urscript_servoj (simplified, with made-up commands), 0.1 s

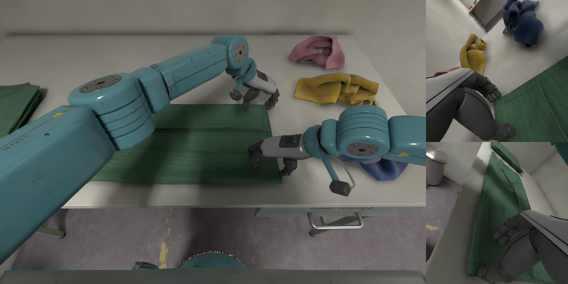R joints 76 62 -90 131 -118 45 -172, 380 -142 833, 0 0 -100, 41 91 0, 56, tips 15 12 124, 21 82 125, 4 82 125. L joints 83 -13 -79 33 90 -52 -41, 586 -139 833, 4 1 -100, -21 98 0, 55, tips 15 -12 125, 21 -82 126, 4 -83 126. Torso joints 250. Base. Head 0 57. Camera 161 0 1291, 54 0 -84, 0 -100 0
right: servoj([1.3218, 1.0805, -1.5685, 2.2887, -2.0523, 0.7841, -3.0100])
right: rq_move(107)
right: set_thumb([0.015, 0.012, 0.124])
right: set_index([0.021, 0.082, 0.125])
right: set_middle([0.004, 0.082, 0.125])
left: servoj([1.4473, -0.2318, -1.3828, 0.5745, 1.5737, -0.9104, -0.7193])
left: rq_move(108)
left: set_thumb([0.015, -0.012, 0.125])
left: set_index([0.021, -0.082, 0.126])
left: set_middle([0.004, -0.083, 0.126])
set_torso([0.250])
set_base([0.000, 0.000, 0.0000])
set_head([0.0001, 0.9985])

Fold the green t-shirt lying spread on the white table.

right: servoj([1.2993, 1.0707, -1.5761, 2.2732, -2.0801, 0.7698, -3.0077])
right: set_thumb([0.015, 0.011, 0.124])
left: servoj([1.4308, -0.2075, -1.4119, 0.6322, 1.5317, -0.8722, -0.6639])
set_base([0.000, 0.000, 0.0001])
